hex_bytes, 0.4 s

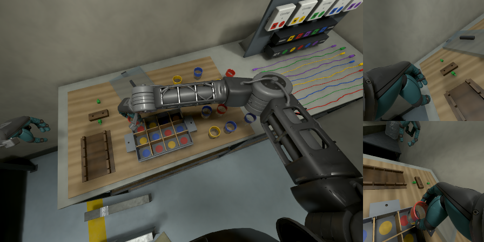R -210 546 257, 0 100 1, -90 0 44, 44, tips 15 18 124, 23 77 125, 6 77 125, -10 42 56. L -525 497 164, 0 100 0, 33 0 -94, 27, tips 15 -26 124, 23 -68 125, 6 -68 125, -10 -40 66. Base. Camera 697, 0 91 40, 100 0 0

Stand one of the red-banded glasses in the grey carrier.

8338138AD7ED80A800B18800800800800800800800800800800800800800800800800800800B6C800800800800800800800800800800800800800800800
